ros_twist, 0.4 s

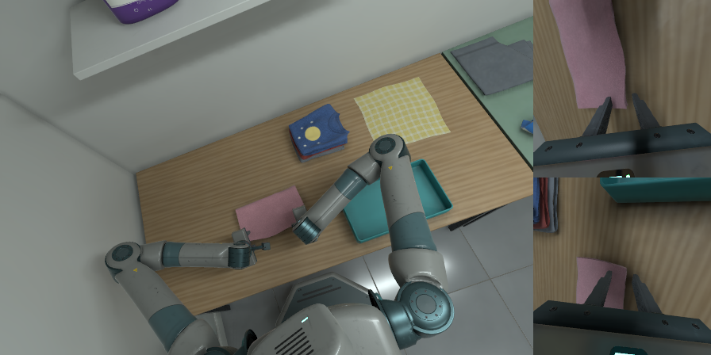R 454 -60 33, 37 0 -93, -93 0 -37, 48. L 447 169 34, 37 0 -93, -93 -1 -37, 48. Base. Camera 155 -64 1207, 41 7 -91, -29 -94 -20

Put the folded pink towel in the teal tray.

right_twist: {linear: {x: 0.003, y: 0.002, z: 0.005}, angular: {x: 0.00, y: 0.16, z: 0.00}}
right_gripper: {position: 0.048}
left_twist: {linear: {x: 0.008, y: 0.000, z: 0.004}, angular: {x: -0.01, y: 0.15, z: 0.00}}
left_gripper: {position: 0.048}
cmd_vel: {linear: {x: 0.000, y: 0.000}, angular: {z: 0.000}}
